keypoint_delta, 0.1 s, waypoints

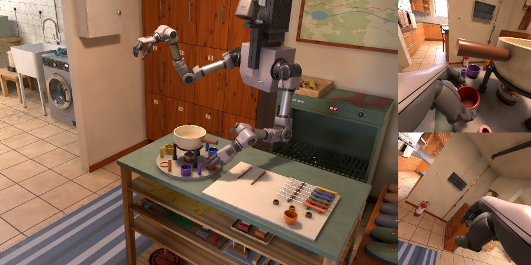R -338 431 2051, -39 89 -24, -68 -45 -58, 30, tips 15 25 125, 22 69 125, 5 70 125, -11 40 66, -27 38 59. L 97 863 1576, -54 75 38, 58 0 82, 50, tips 15 -13 124, 23 -78 125, 5 -79 125, -12 -42 56, -28 -39 51. Base. Camera 931, 1 41 91, 100 -3 0

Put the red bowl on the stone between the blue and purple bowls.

R500501499t500500500i500500500r500501499l500500500 L502507498488495490505495514t501482497i499509499m500510498r500501500l500500500 B500500500
